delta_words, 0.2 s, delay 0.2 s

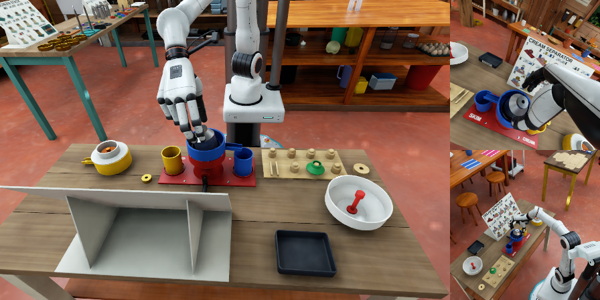R -82 402 585, 22 97 -8, -7 -6 -100, 91, tips 22 10 177, 33 122 178, 9 122 178, -14 57 93, -30 55 84. Camera 1328, -1 65 76, 100 2 0

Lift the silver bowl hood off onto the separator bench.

R right 1 down 2 tipaway 0 close 29t500514500i500485500m500485500r500500500l500500500
